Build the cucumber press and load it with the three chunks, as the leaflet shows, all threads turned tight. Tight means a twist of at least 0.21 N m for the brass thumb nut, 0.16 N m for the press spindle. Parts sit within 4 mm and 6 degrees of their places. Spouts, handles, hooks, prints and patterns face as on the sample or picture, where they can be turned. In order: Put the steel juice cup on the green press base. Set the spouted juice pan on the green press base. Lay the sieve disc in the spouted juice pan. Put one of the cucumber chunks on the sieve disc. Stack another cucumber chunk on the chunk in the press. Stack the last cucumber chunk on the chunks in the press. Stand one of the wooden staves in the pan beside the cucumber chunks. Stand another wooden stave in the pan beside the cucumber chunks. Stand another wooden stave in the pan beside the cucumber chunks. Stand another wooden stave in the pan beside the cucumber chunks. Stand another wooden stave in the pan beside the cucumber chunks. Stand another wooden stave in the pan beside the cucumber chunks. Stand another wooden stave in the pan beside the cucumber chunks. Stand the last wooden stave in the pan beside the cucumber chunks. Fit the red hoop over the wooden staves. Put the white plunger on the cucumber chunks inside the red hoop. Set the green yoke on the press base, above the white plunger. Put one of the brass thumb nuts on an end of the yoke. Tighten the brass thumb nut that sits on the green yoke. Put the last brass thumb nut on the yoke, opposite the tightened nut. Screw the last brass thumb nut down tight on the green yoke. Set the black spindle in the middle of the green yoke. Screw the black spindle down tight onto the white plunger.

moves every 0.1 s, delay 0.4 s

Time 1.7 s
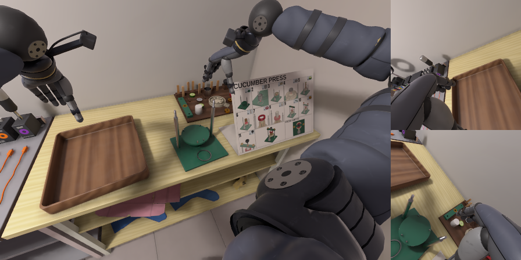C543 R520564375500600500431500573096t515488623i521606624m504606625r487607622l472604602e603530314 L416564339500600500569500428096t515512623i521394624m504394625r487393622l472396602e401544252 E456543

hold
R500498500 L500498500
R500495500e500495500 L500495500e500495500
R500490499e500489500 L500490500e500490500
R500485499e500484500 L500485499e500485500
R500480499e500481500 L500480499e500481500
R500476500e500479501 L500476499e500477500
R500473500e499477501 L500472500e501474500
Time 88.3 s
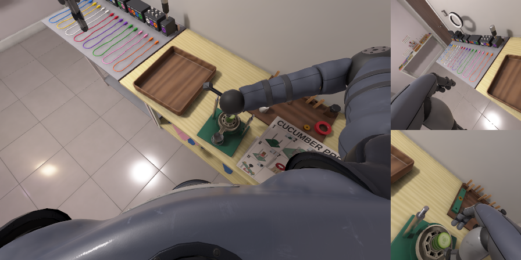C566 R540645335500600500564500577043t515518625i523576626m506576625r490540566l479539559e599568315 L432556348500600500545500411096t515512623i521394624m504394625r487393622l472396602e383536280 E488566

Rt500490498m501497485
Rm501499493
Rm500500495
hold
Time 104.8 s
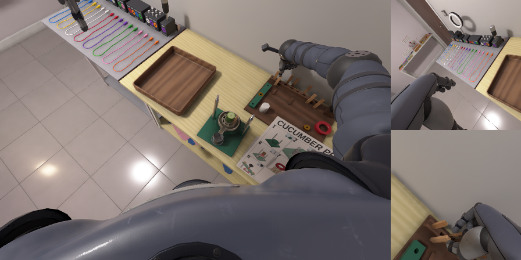C566 R614660401517598487560500580006t515531625i516562625m506543574r490540566l478539559e593572317 L432556348500600500545500411096t515512623i521394624m504394625r487393622l472396602e383536280 E488566

R500510499
hold
hold
Rt500502500i500499500
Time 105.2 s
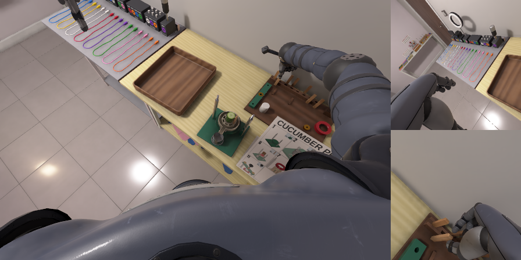C566 R615664400517598487560500580006t515531625i516562625m506543574r490540566l478539559e592574316 L432556348500600500545500411096t515512623i521394624m504394625r487393622l472396602e383536280 E488566

Rt500507499i500495500
hold
R500500500i500495500
Rt500503499i501497499r500500499
Rt500507498i501493497m500500498r500500498l501501498
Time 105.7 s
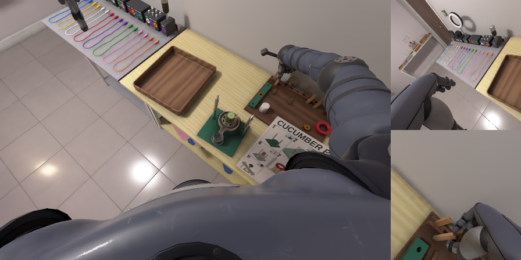C566 R615666400517598487560500580006t515532625i516562625m506543574r490540566l478539559e590576317 L432556348500600500545500411096t515512623i521394624m504394625r487393622l472396602e383536280 E488566

Rt501511497i502490496m501500497r500500497
R500498500t501510497r500500497l501501497
R500494500m500500497r500500497e504492501
R500489500m500500497r500500497l500500498e508487500
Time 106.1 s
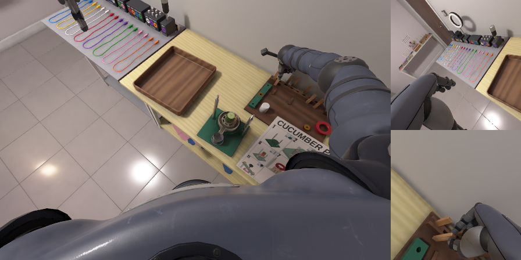C566 R615666400517598487560500580000t515538624i516557625m506543574r490540566l478539559e590576317 L432556348500600500545500411096t515512623i521394624m504394625r487393622l472396602e383536280 E488566

R500485500m500500497r500500497l500500498
R500485500m500500497r500500497l500500498
R500488500
R500492500m500500497r500501497l500501498
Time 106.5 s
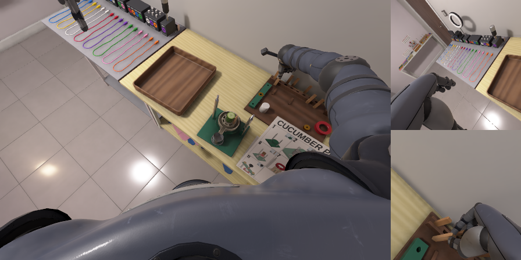C566 R615664400517598487560500580000t515539624i517556625m506543570r490540562l479540556e592574317 L432556348500600500545500411096t515512623i521394624m504394625r487393622l472396602e383536280 E488566

hold
Ri501491497m500500497l500501498
hold
Rm500501498r500501499l500501499
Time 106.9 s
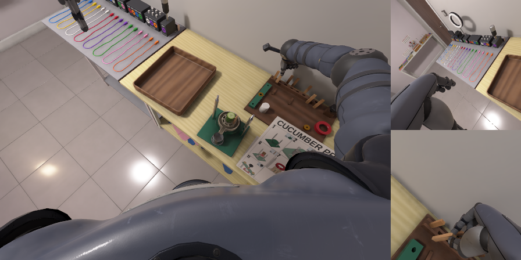C566 R614659400517598487560500580000t515539624i517556625m506543567r490540559l479540553e595570316 L432556348500600500545500411096t515512623i521394624m504394625r487393622l472396602e383536280 E488566

R498497498500501500500
R496492495500502500500
R488488487501505500500t502509497m500501500r499502499
R477487477500508500500
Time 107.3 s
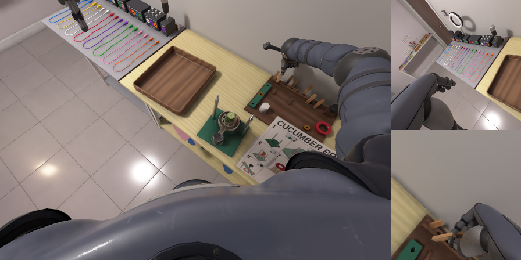C566 R615658400517598487560500580000t515539624i516556625m507544564r490541557l478541551e596570316 L432556348500600500545500411096t515512623i521394624m504394625r487393622l472396602e383536280 E488566

R468488468500511499500
R463490464500513499500
R460492461500515500500e505491499
R459493461500515500500
